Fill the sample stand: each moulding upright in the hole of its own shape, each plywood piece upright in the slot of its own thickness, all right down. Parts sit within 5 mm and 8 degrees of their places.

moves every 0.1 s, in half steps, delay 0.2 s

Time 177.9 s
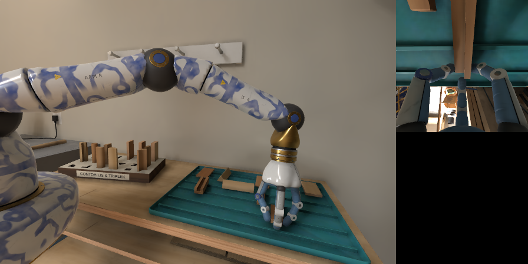C509 R545573360494599488563494423027t500477646i520512647m484509646e472485365

R500486500
R500472500504500499500
R501458502513500495500
R501450504522502491500
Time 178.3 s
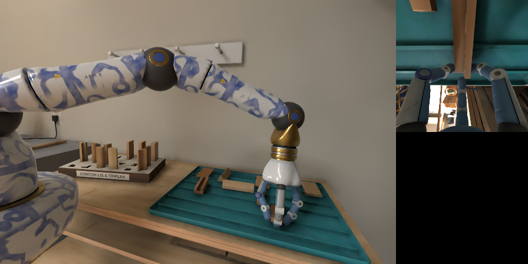C509 R545570360495599489563495423027t500477647i520512647m485509645e471483365

R504450511532502487500
R508454520537500485500
R511460528537500485500
R513462532535500486500
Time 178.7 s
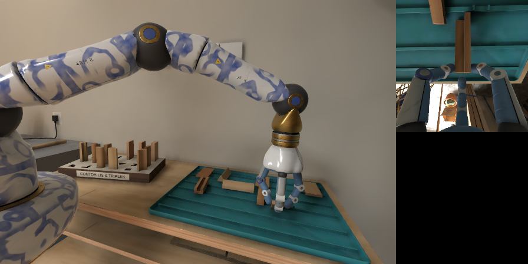C509 R547560363503599510562506422027t500477647i520512647m485509645e468471359

R510460530525500488500
R508456525516500491500
R506460515i499496499
R503466507
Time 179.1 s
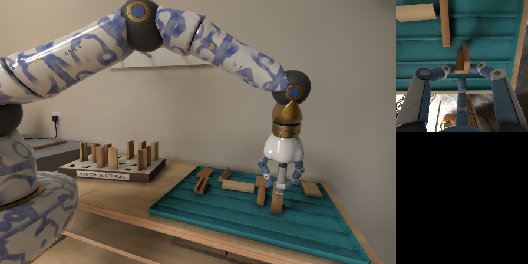C509 R549553369511596527563514424027t500477647i520512647m485509645e466465354

R501482504
hold
R500500500
hold
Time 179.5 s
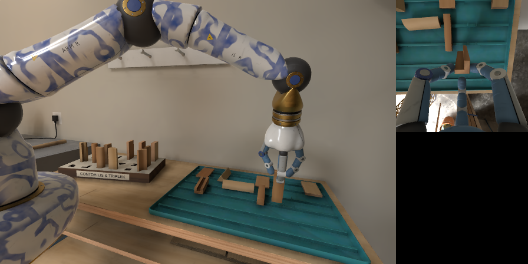C509 R550547371512595529563515424027t500477647i521512647m485509645e465463354

R500496500t500504499i496496498m502499499
R497482503t500506498i493494497m505497498
R491464510t500507497i492494496
R473446535i492493496m505497498
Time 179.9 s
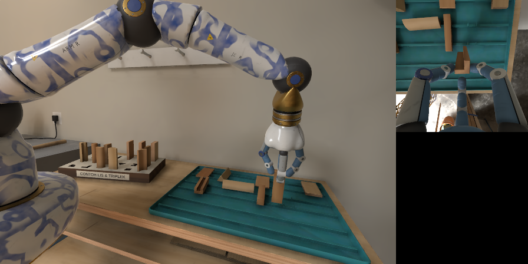C509 R550547371512595529563516424026t500477647i520512647m485509645e465463354

R455440561498498501500t500507498
R436450584496498501500
R425466592496498501500
R418476595494496502500
